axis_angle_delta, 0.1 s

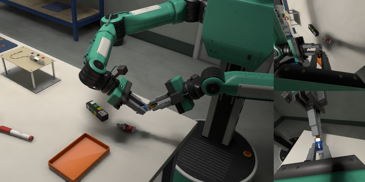R 678 -151 963, -30 78 -55, 93 36 0, 20. L 664 -114 986, 29 -75 -59, 12 64 -76, 13. Camera 1352 205 1564, -71 -41 -57, -52 85 5

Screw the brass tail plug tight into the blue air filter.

right position: 0.0 0.0 0.0; rotation: 0.58 0.67 -0.47 0.3; gripper: 0.0
left position: 0.0 0.0 0.0; rotation: 0.29 -0.75 -0.59 27.2; gripper: 0.0
